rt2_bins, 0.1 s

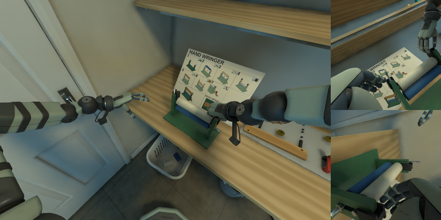R 499 -178 178, 40 -37 -84, 57 82 -9, 33, tips 13 17 105, 17 62 106, 3 62 105, -11 61 103. L 522 153 175, 11 -66 -74, -56 57 -60, 81, tips 13 10 103, 18 -89 104, 3 -89 105, -11 -90 102. Base. Camera 134 7 605, 67 6 -74, 9 -100 0

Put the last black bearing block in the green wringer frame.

0 128 128 135 133 129 122 94 128 125 129 128 131 129 128 130 129 128 130 128 128 128 128 128 128 128 0 128 128 128 128 128 128 128 128 128 128 128 128 128 128 128
